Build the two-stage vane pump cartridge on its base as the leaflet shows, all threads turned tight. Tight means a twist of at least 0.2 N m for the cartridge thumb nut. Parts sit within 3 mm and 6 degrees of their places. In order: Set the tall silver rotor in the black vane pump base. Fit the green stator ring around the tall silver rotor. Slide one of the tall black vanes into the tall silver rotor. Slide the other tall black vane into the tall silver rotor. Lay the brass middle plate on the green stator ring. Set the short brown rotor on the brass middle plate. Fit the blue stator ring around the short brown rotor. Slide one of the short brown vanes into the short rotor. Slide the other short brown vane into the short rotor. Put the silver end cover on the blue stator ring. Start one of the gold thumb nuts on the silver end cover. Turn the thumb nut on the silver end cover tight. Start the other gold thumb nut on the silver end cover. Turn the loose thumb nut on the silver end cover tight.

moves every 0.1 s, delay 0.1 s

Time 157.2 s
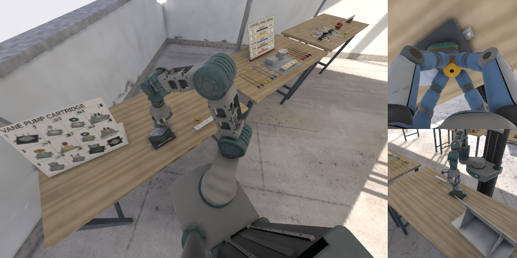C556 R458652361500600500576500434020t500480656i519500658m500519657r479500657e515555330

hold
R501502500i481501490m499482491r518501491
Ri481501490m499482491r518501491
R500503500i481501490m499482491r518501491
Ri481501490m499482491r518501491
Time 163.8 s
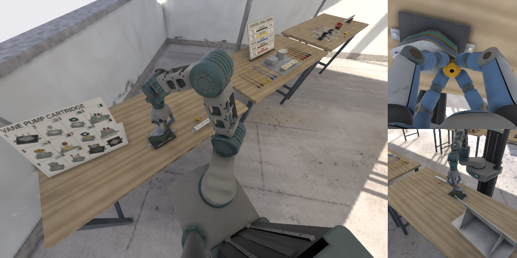C556 R458654361500600500599500489020t500480656i519500658m500519657r480500657e513553330

Ri477502487m499479489r521502489
Ri477502487m499479489r521502489
Ri478502487m499479489r521502489
Rt500510495i479502488m499480489r520502489
Rt500505498i489501495m499490496r510501496
R499501500500498500500t500499500i501500500m500501500r499500500
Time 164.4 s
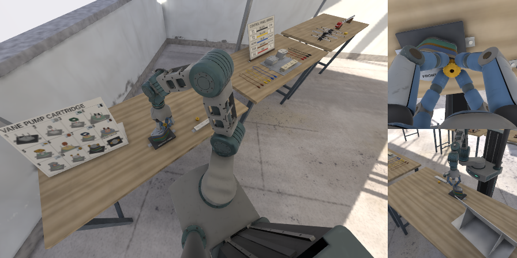C556 R458654361500600500596500471020t500480656i519500657m500519657r480500657e513553330

R499501500500491500500t500498500i502500500m500502500r498500500
R499501500500480500500t500496500i504500500m500504500r496500500
R500501500500466500500
R500500500500452500500t500498500
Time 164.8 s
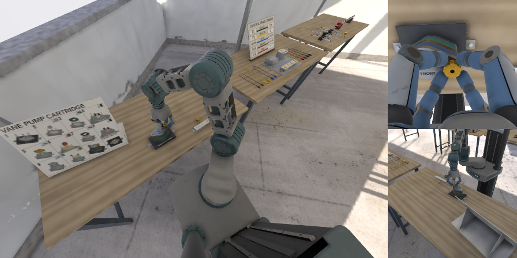C556 R458654360500600500600500491027t500477656i522500658m500523658r477500657e513553330

R500500499500443500500i503500500m500502500
R500500499500441500500
R500500500500441500500t500499501
R500500500500441500500e502504501
